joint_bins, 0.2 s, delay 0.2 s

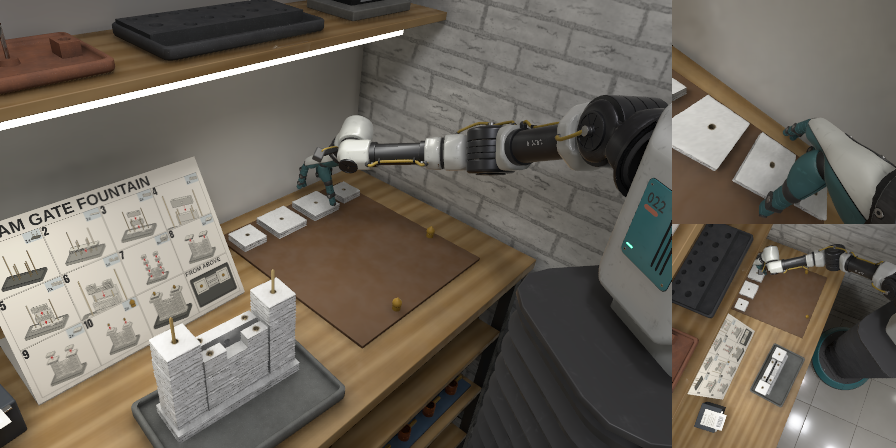R joints 4 59 60 38 -46 39, 355 -751 857, 0 1 -100, 58 -81 0, 96, tips 15 -12 123, 24 105 125, 6 106 125, -10 41 65, -21 39 60. Torso joints 390. Base. Camera 549 431 1575, -17 -81 -56, -98 17 6

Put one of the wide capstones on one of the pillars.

135 123 119 125 132 122 255 128 128 128 128 128 128 128 128 128 128 128 128 128 128 128 128 128 128 128
